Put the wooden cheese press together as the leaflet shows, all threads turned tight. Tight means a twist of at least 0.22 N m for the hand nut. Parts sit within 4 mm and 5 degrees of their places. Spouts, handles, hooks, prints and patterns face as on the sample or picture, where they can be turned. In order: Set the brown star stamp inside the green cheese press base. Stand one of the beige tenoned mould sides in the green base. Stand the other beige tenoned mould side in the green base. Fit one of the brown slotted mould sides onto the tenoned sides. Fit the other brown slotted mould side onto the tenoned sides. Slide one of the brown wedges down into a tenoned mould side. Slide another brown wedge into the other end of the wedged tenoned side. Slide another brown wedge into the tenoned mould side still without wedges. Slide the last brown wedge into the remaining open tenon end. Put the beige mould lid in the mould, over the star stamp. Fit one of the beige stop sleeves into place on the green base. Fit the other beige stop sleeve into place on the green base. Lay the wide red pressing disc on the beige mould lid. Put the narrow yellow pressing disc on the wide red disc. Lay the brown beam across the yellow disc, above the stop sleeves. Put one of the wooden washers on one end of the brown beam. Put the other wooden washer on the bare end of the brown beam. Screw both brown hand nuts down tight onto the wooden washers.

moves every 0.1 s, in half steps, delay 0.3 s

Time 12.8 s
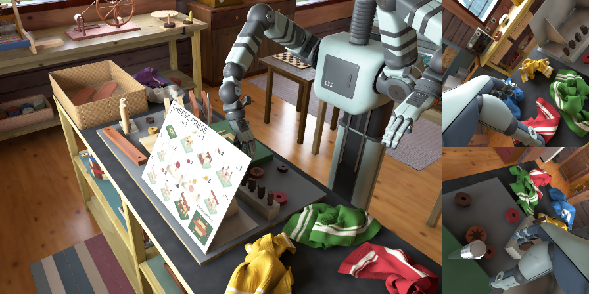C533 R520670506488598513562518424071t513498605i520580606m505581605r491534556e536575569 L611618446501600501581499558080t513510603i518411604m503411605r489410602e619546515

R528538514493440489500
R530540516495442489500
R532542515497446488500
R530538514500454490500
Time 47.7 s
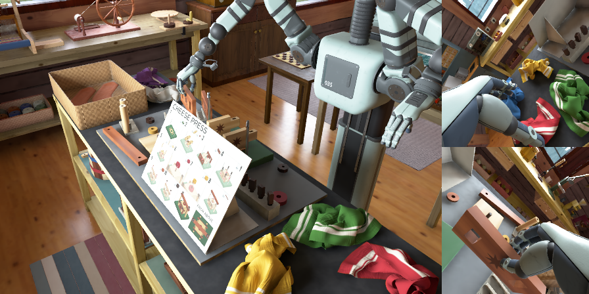C533 R467653585500600500408500462011t513525604i520548605m505548605r492535547e540556608 L611617446501600500581499558080t513510603i518411604m503411605r489410602e619546515

R536494396500486500500
R539500397498490500500
R537504398
R533508409
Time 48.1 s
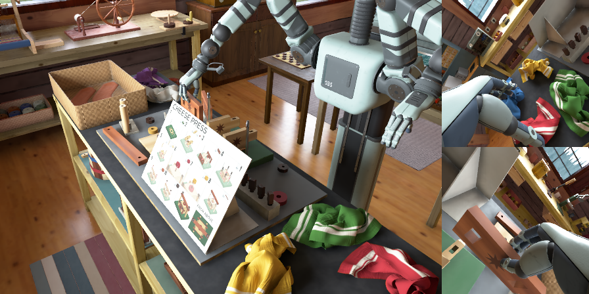C533 R473650565501600500412500452011t513525604i520549605m505548605r492536547e542555599 L611617446501600500581499558080t513510603i518411604m503411605r489410602e619546515

R530514422500498500500
R520522451
R509532477
R503546495
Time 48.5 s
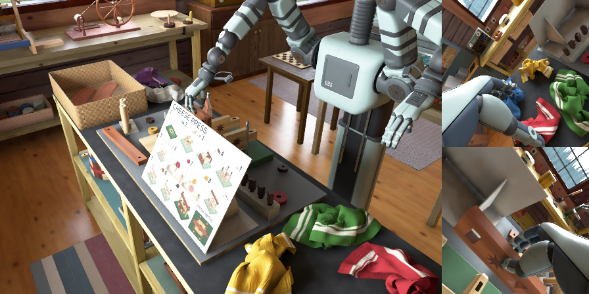C533 R480652542501600499415500448011t513525604i520549605m505548605r492536547e545556584 L611618446501600500581499558080t513510603i518411604m503411605r489410602e619546515

R500556502
R501558504
R500550502
R500528502
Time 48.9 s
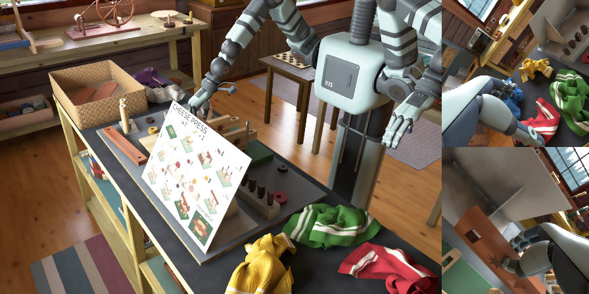C533 R482659537501600500415500447011t513525604i520549605m505548605r492536547e543560580 L612618446501600500581499558080t513510603i518411604m503411605r489410602e619546515

R502508502t501520493
hold
hold
hold
